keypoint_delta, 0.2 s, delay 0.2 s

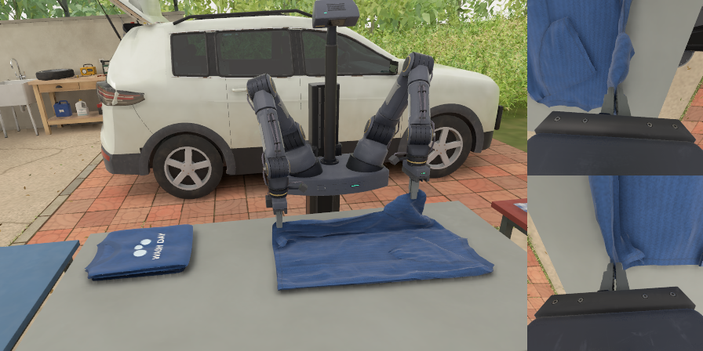R 22 672 1188, -1 100 8, 7 8 -99, 4. L 505 598 1220, 0 100 0, -9 0 100, 4. Base. Camera 747, -2 38 93, 100 5 0

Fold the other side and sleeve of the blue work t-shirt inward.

R502502486497499500497499509 L503502456503500496499500505 B500500500
